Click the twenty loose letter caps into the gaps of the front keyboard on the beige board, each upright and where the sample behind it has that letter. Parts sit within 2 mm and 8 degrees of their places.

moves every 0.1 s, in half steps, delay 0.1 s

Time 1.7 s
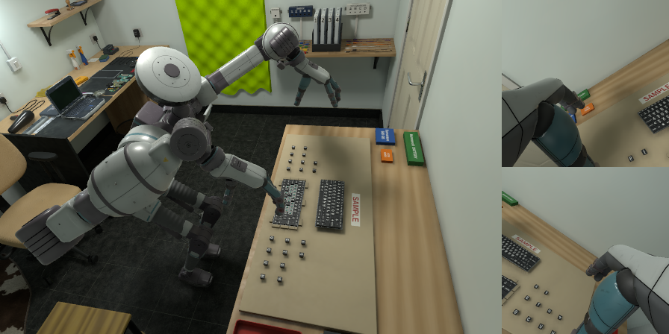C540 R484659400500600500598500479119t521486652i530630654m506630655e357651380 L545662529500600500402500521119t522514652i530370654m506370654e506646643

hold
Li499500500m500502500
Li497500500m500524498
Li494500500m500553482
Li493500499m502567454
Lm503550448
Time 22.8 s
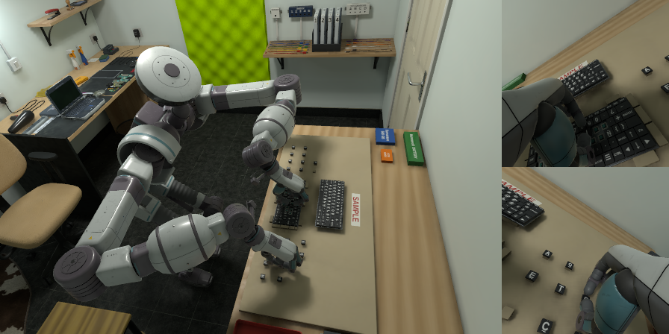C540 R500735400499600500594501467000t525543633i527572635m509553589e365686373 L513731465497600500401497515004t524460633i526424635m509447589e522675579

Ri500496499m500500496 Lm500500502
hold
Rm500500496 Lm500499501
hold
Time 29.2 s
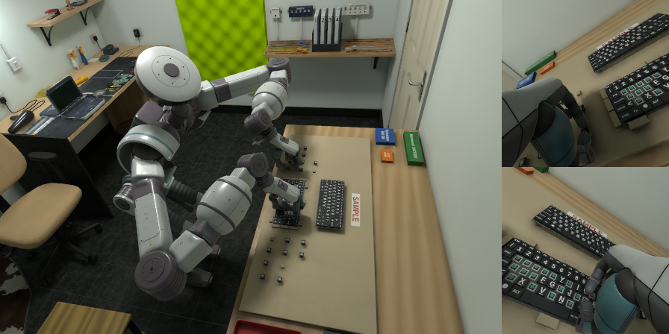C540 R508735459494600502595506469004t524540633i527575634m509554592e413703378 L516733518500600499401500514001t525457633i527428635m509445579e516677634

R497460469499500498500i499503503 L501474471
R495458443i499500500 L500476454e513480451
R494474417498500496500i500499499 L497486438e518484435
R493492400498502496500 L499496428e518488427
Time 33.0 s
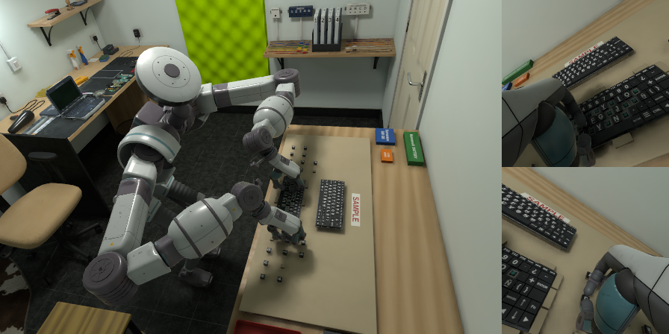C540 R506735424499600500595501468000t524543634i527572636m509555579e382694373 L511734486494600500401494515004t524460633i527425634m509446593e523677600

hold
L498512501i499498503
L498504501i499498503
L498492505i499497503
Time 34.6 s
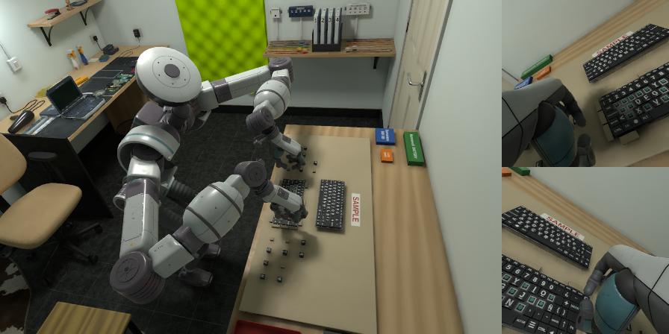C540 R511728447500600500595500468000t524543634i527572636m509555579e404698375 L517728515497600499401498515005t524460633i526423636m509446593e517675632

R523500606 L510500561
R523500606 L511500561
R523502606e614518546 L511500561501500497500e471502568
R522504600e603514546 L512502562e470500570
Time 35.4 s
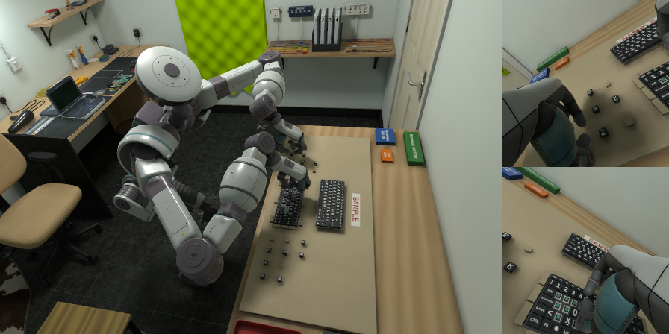C540 R518730481500600499595500468000t524543634i527572636m509555579e440706390 L521729538500600499401500514005t524460633i526423636m509446593e506677656

R501520506502498499500 L503522523
R501514502 L502518510
R502510499 L501514502
L500508500
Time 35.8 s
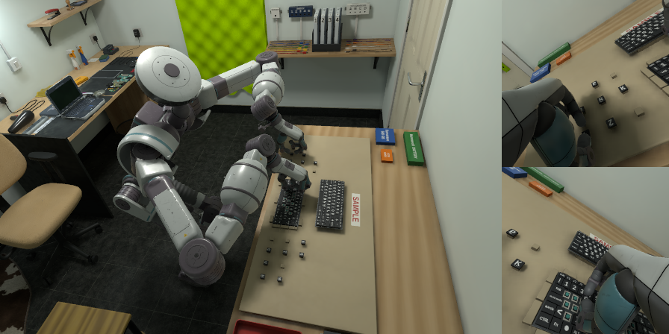C540 R518734483500600500595500469000t524543634i527572636m509555579e441708391 L522733542500600499401500514005t524460633i526423636m509446593e503680663

R500502500 L500504500
hold
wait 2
R499502498t500503499i500498499 L500500500500498500500t500497500i500504500
R497502499501502502500t500499500i500499500 Lt500495500i501506500
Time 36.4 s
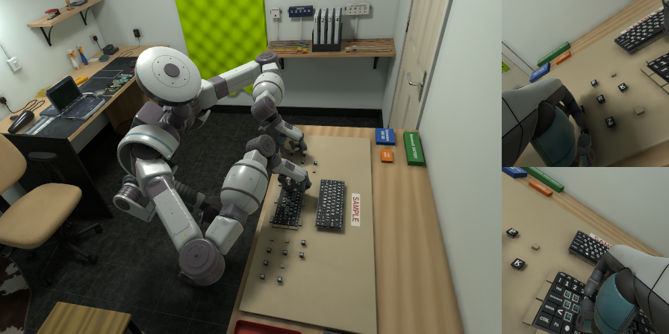C540 R518735483500600500595500469000t524543634i527572636m509555579e441708391 L522734542500600499401500514005t524460633i526423636m509446593e503680663

Ri500501500
Rt500499500 Lt500496500i501506500
Rt500499500i500502500 Lt500500499i500502499
Rt500498500i500502500 Lt501498498i501504497m500500497
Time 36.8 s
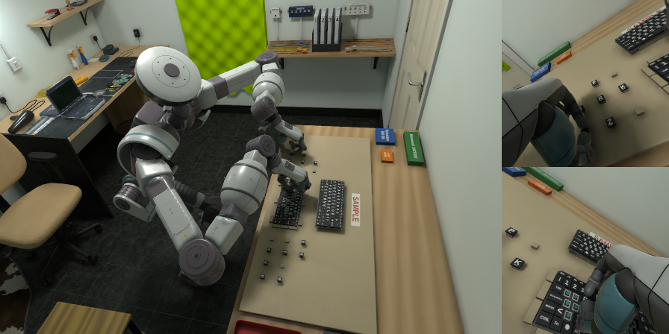C540 R518735483499600501595501468002t524542634i527573636m509555579e441708391 L522733542500600499401500514000t524457634i527428637m509446593e503680662

R500494500501500502500t500497500i499503500 Lt501497497m500501496
R496488502502500504500t500498500i499503500
R483488501501500508500i499503500m500499503 Lt500495498i500505498m500500496
R470494502502498510500i500501500m500500507 Lm500500496
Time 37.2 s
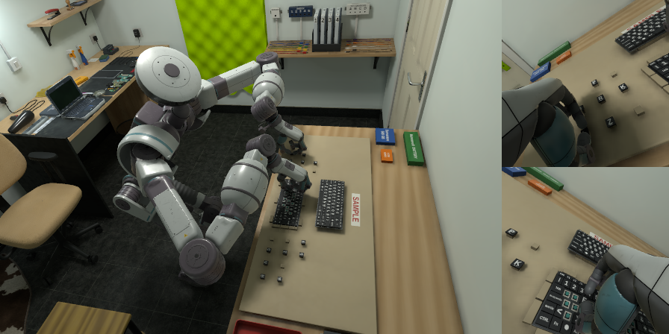C540 R517734483498600501595502468005t524540634i526575636m509555579e441708391 L522734542500600499401500514000t524458633i527429635m509446589e503680662

R476496500503498507500t500501500m500500507 Lm500500496
R489498500502500504500m500500508 Lt501495498m500500496
Rm500500507
Rm500499506 Lm500500496
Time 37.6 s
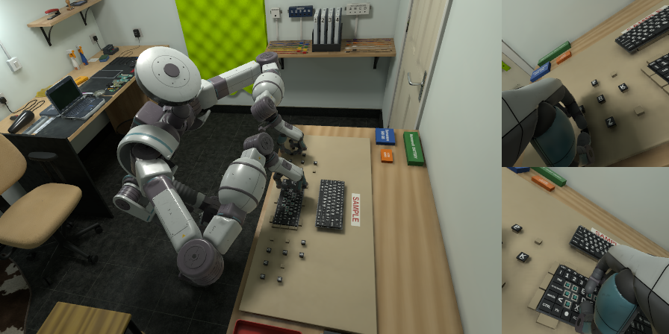C540 R513733483493600503595507469005t524540634i526576636m509555588e440707391 L522734542500600499401500514000t524458633i527429636m509446584e503680662

hold
R502504499m500500502 Lm500499497
R502512499
R503516501
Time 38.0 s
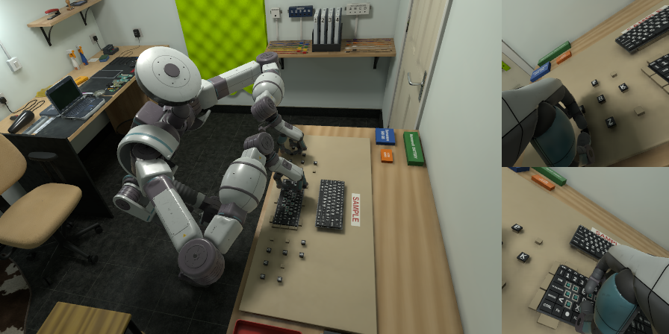C540 R513733483493600502595507469004t524540634i526576636m509554592e440708391 L522734542500600499401500514000t524458633i527429636m509446580e503680662

Lm500499499
R500504500500496500500
R500504500500492500500
R499504498500488500500
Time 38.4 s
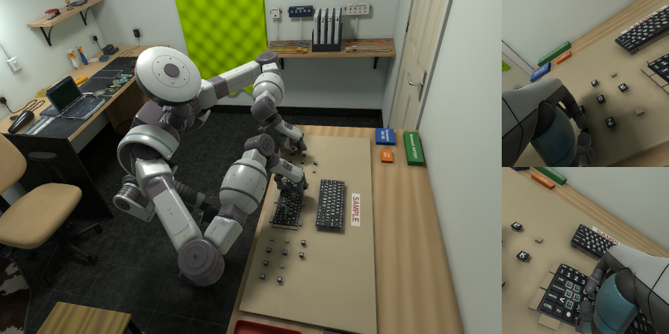C540 R514734483494600502595507470004t524540634i527576635m509554593e439708390 L522734542500600499401500514001t524458633i527429636m509444579e503680662

R501504497500486500500
R501504497501488502500
R500504500501492502500
R500498500
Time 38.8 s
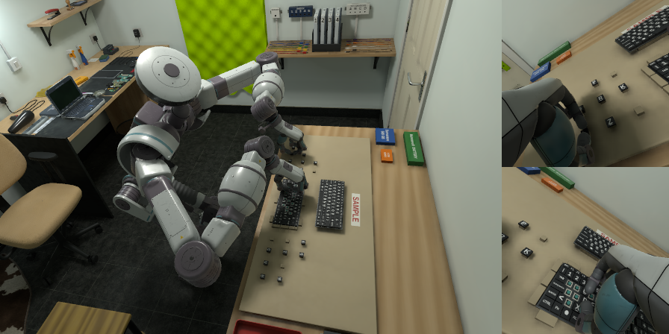C540 R514735483494600502597507477004t524540634i527575635m509554593e438708389 L522734542500600499401500514001t524458633i527429636m509444579e503680662

R500492500i500502501
R500488500
Ri499500500
Ri500499500
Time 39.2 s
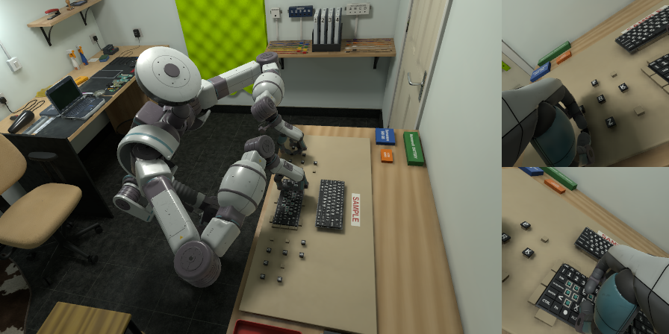C540 R514733483493600502597507479005t524540634i527577636m509554593e438708389 L522734542500600499401500514001t524458633i527429636m509444579e503680662

hold
hold
R498508501
R498518501e495500498
R497524499
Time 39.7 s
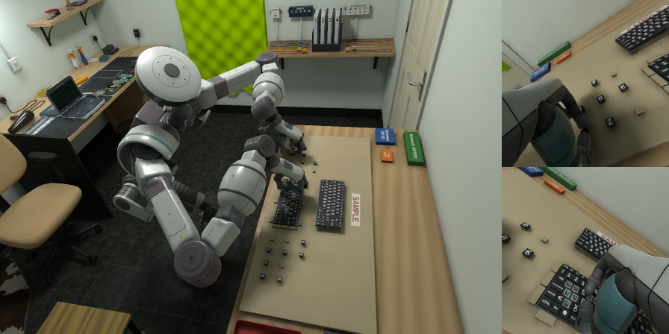C540 R514733483493600502597507479004t524540634i527576636m509554593e438708389 L522734542500600499401500514001t524458633i527429636m509444579e503680662

R499522498
hold
R498514501i499502502 L501500497
R497502499 L502490495
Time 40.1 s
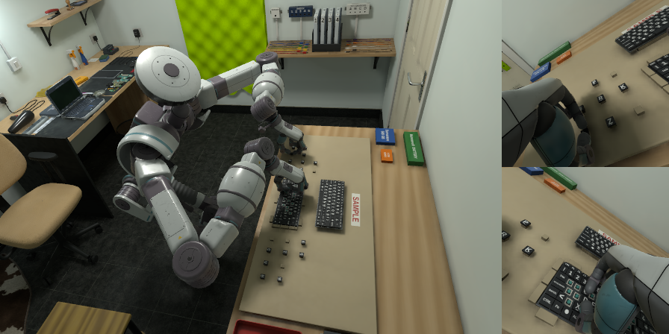C540 R514735483494600502597506479004t524540634i527575633m509554593e436708389 L522733543500600499401500514001t524458633i527429636m509444579e503680662

R496486495499502503500i499502503 L500478489
R490468476i499502503 L496472471
R483456455499502498500i500501501 L493474449
R473468424499502498500i500500499 L489486426e544482417
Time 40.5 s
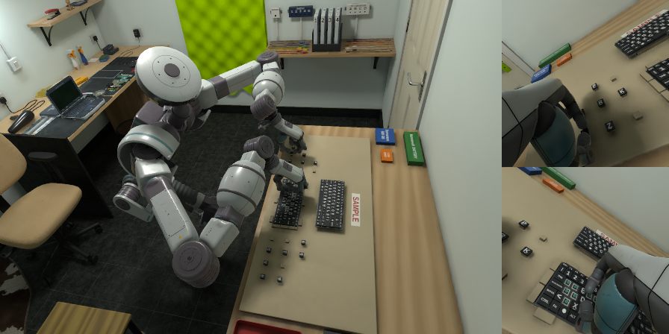C540 R512731480493600501597507477005t524541634i526577637m509554593e433705386 L521730539500600499401500514001t524458633i527429636m509444579e506678656

R468486403499504498500i500499499 L487494412502500499500e550484399
R463498392499504498500 L484500404e549490393
R463498392499504498500 L485500406e542490392
R461500392499504498500 L485500406499502498500e536492397
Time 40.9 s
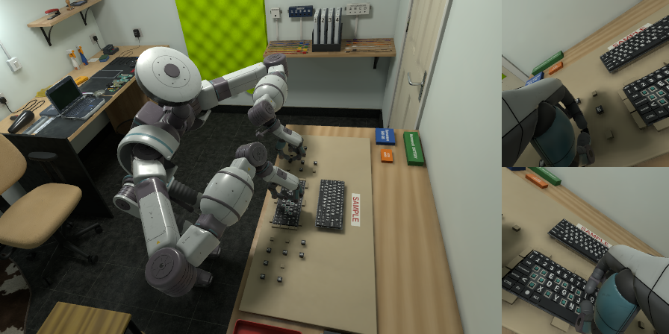C540 R507728464495600501597505475005t524540634i526576636m509554593e417702379 L519728524500600500401500514001t524458633i527429636m509444579e514676641

R462498394499504498500 L486500408e530494399
R462500394499504498500 L485500406e526500395
R463500392499504498500 L485500406e521496399
R463500392498504496500 L487500405e516496397
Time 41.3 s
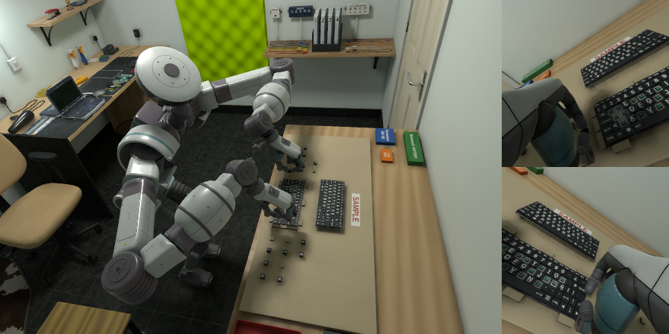C540 R499728440496600500596504473004t524540634i526576636m509554593e385693373 L516728503501600500401501514001t524458633i527429636m509444579e521675615

R463498392500504496500 L488500407e511496401
R462498394500504496500 L486502408e507500403
R463500396499504498500 L486500408e502500401
R468508407499504498500 L485500406e499500404
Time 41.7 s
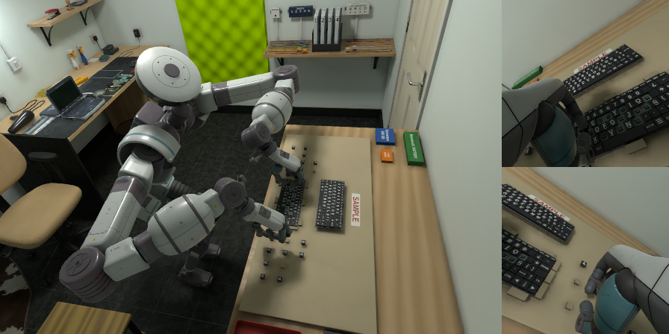C540 R492728421498600500596502470004t524540634i526576636m509554593e366686373 L513728486500600500401501514001t524458633i527429636m509444579e523674600

R474514422 L486500408e495496408
R483522446499502498500 L488504413
R490526472499502498500 L489510424499502498500
R496524491 L492518447
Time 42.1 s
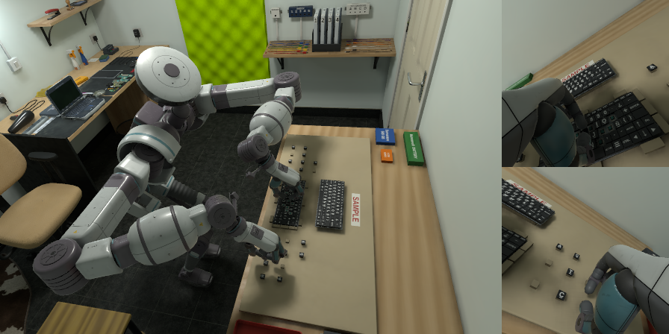C540 R487731405499600500595501469004t524540634i526576636m509554593e352679376 L511728468501600500401501514001t524458633i527429636m509444579e522673581

R498516496 L495522469
R500512500 L499522487
R501508502 L500516496
hold
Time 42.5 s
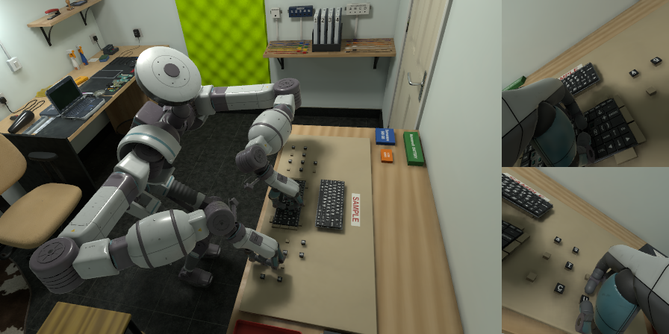C540 R486735403499600500595501468004t524540634i526576636m509554593e351678376 L509732460501600500401501515001t524458633i527429636m509444579e521676573

hold
hold
L498502501
L496502502
hold
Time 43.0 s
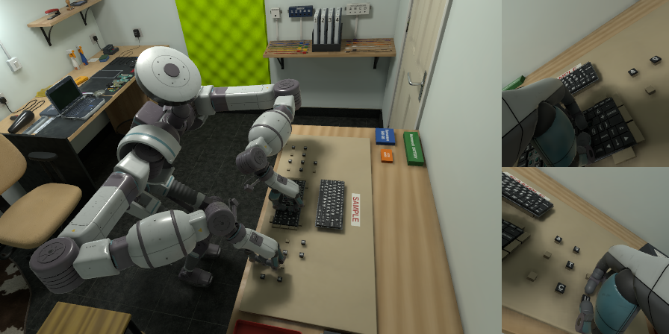C540 R486735403499600500595501468004t524540634i526576636m509554593e351678376 L509733460501600499401501515001t524458633i527429636m509444579e521677573

hold
hold
Rt500504500i501496500 L500500500501500502500t500497499i500502499
R500500500500502500500t500505500i501495500 Lt500499500i500501500
Ri501495500 Lt500501500i500499500
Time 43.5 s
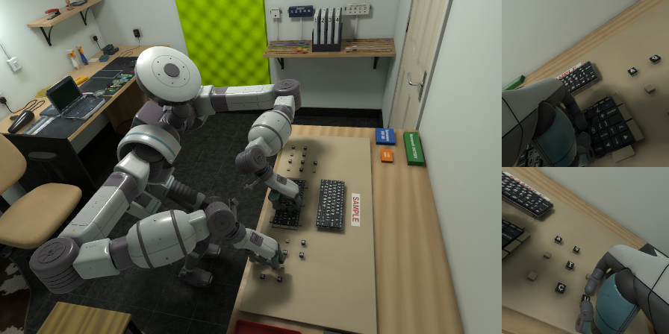C540 R486735403499600500595501468004t524541634i526576636m509554593e351678376 L509734460501600500401501515001t524458633i527429636m509444579e521677573

Rt500504500i500495500
Rt500501498i500498498 Lt500502500i500498500
Rt501503497i501496497m500500497 Lt500503500i499495500m500501505
Ri501496497m500499496 L498494501499500503500t500502500m500500507e500494500
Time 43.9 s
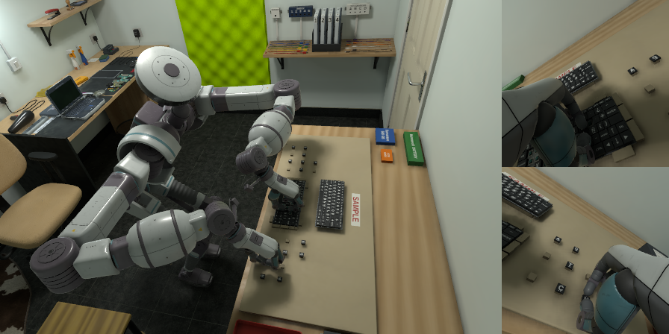C540 R486735403499600500594500467000t524544634i527572637m509554593e351679376 L509733460500600500401500515002t524459633i527428636m509444579e521677573

Rt501505498i501495498 L495486502500500504500t501500500m500501507e501488506
Rt500505498m500500496 L486486508501500508500t500499500m500501506
Rm500500496 L477492512502500510500i500500499m500501505
L481502511501500508500m500500505
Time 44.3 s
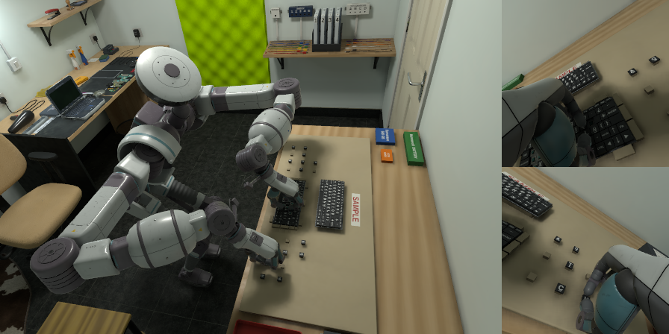C540 R486735403499600500594500467000t524543633i527572636m509554588e351678376 L507731461497600500401497515005t524460633i526423636m509446588e521676574

Rm500500496 L491500504
Lm500500502
Rm500500496 Lm500500501
Lm500500501
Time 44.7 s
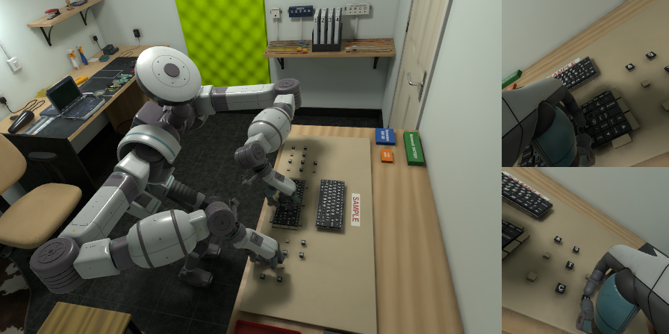C540 R486735403499600500594501467000t524543633i527572636m509554584e351679376 L505732462494600500401494515005t524460633i526423635m509446592e521677574

Rm500500497 L501504502
L501512502
Rm500501498 L501520502
L500524500
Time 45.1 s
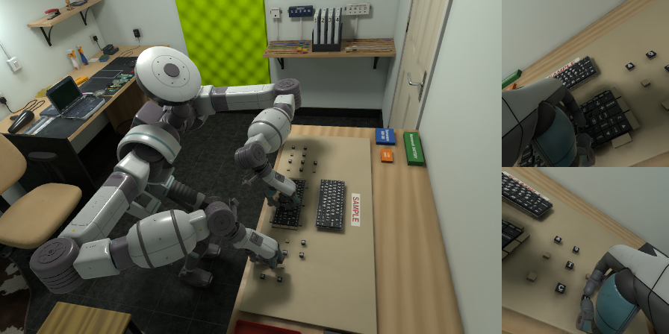C540 R486735403499600500594500467000t524543633i527572636m509554580e351678376 L505732462494600500401494515005t524460633i526423635m509446593e521677574

L500520500i500500501
hold
L498510501
L498502501i499499503
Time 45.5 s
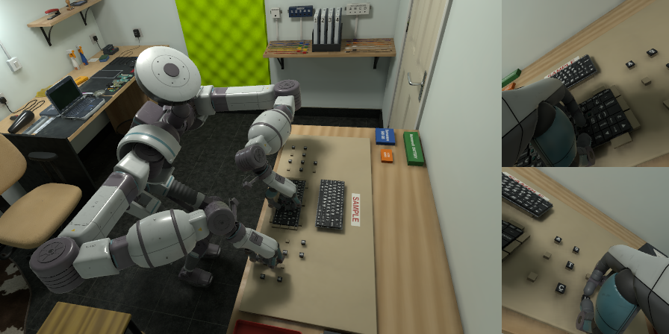C540 R486735404500600500594500467000t524543633i527572636m509555579e351678376 L505734462495600500401495515004t524460633i527424633m509446593e521679574

L501490506
L504476514i499499503e501482513
L511468530500500500500e504474533
L518474547i500500499
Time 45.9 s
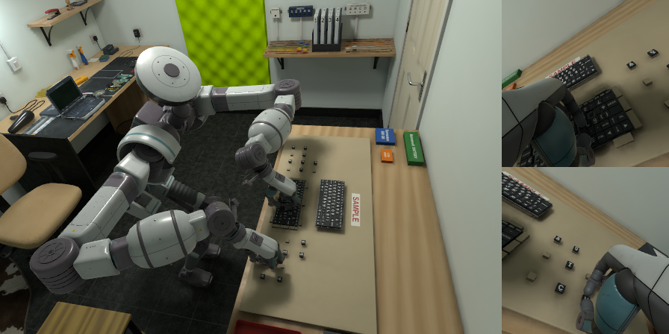C540 R486735403499600500594501467000t524543633i527572636m509555579e351679376 L506731464494600500401494515005t524460633i526423637m509446593e521676577

R501492502 L523484558499500498500
R502480504 L526496563
R507470516 L527498562
R517466538 L527500562502498499500e503494571
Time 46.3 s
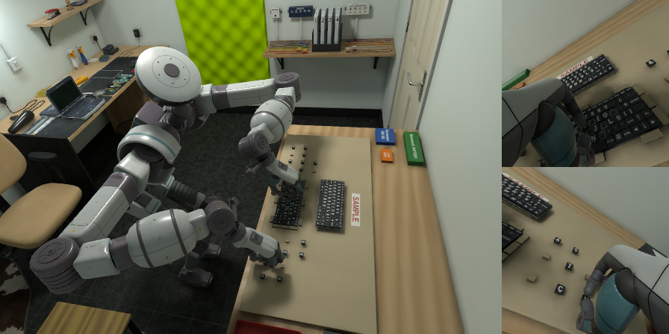C540 R486733404500600500594500467000t524543633i527572636m509555579e351679376 L510728474495600500401496515004t524460633i526424635m509446593e522675587

R527474562 L526500563501498497500
R536488582 L526500563
R541498593 L526502565
R543502599500498500500 L528500564500500500500
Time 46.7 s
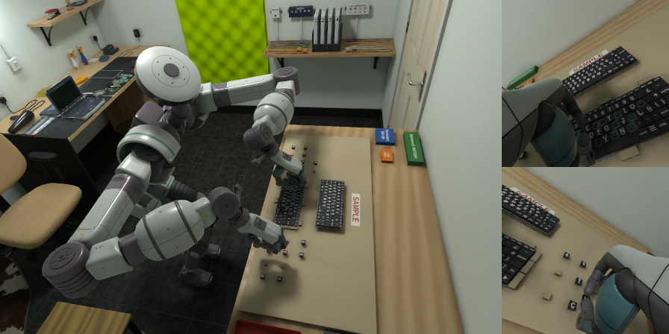C540 R492728417500600500594500467000t524543633i527572636m509555579e366686373 L515728488497600500401497515004t524460633i526423635m509446593e522676605

R543500597e613546494 L527500562499500498500e490498572
R543500597e618542500 L526500563e489498568
R543500597e625540506 L526500563e485498570
R543502599e626540514 L526502563
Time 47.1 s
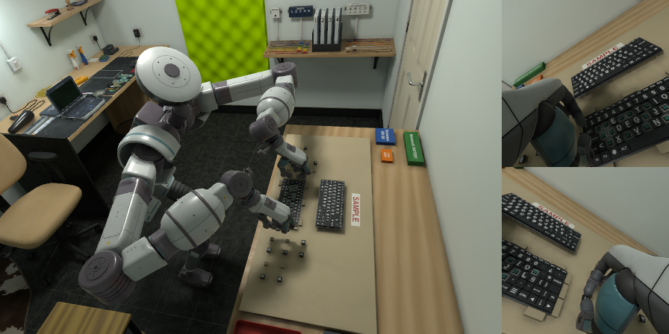C540 R501728436500600500595500468000t524543633i527572636m509555579e390695373 L521728501498600499401498515004t524460633i526423635m509446593e520676620

R543502599 L526500563499500498500
R543500597 L526500563
R538504592 L526500565501500497500
R534510581 L526500565e476502565
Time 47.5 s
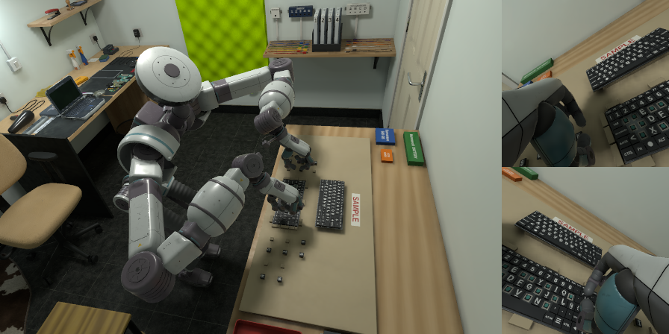C540 R508728454500600500595500468000t524543633i527572636m509555579e409700377 L525728512499600499401499515004t524460633i526423635m509446593e518677631

R526518559 L524504559499498498500e475502563
R515524535 L521512552e476508561
R506524515500498500500 L516520541
R502520505 L510522524
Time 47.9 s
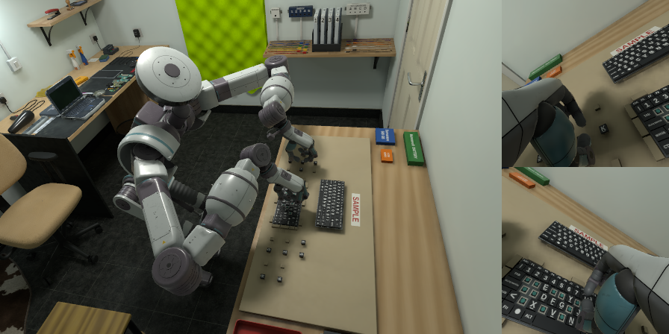C540 R514732467500600499595500468000t524543633i527572636m509555579e425706383 L531730525500600499401500514004t524460633i526423635m509446593e512679646

R500514500 L505518511
R500510500 L501514502
L500510500
hold
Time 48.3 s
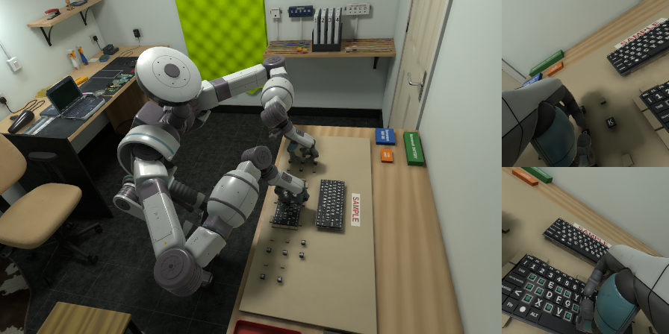C540 R514734467499600500595500469000t524543633i527572636m509555579e424707383 L532733527500600499401500514004t524460633i526423635m509446593e511680647

hold
hold
Rt500502499i500498499 Lt500497500i500504500
R500500500501500502500t499500500i500499500 Lt500495500i500505500
Rt500499500i500501500
